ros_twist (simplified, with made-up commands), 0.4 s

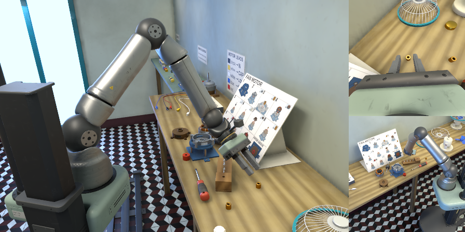R 244 -498 63, -36 -68 -64, -89 46 0, 34. Base. Camera -613 -518 610, 88 29 -38, 29 -95 -7

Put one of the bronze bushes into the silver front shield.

twist: {linear: {x: -0.016, y: -0.018, z: -0.017}, angular: {x: 0.00, y: 0.00, z: -0.09}}
gripper: {position: 0.034}
cmd_vel: {linear: {x: 0.000, y: 0.000}, angular: {z: 0.000}}
